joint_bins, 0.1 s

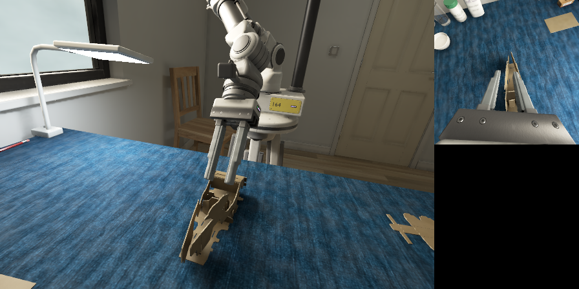R joints 31 61 50 85 90 -33 77, 732 -23 129, 61 -4 -79, -25 -96 -14, 28. Torso joints 245. Camera 1064 44 326, -90 -21 -38, -25 97 7

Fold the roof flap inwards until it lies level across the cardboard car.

127 129 127 127 126 129 130 89 128
